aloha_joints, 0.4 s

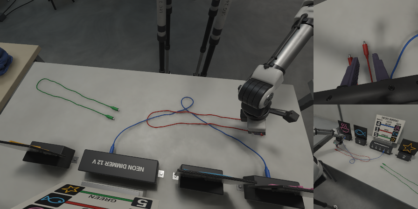R joints -72 106 111 109 -75 -79 57, 689 278 54, 5 45 -89, 99 -12 0, 29. Torso joints 633. Base. Camera 930 -27 626, -45 -12 -89, -15 99 -5
[-1.255, 1.846, 1.942, 1.899, -1.304, -1.373, 0.997, 0.27, 0.633, 0.000, 0.000, 0.000]

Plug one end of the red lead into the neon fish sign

[-1.261, 1.815, 1.971, 1.854, -1.278, -1.337, 1.040, 0.27, 0.633, 0.000, 0.000, 0.000]
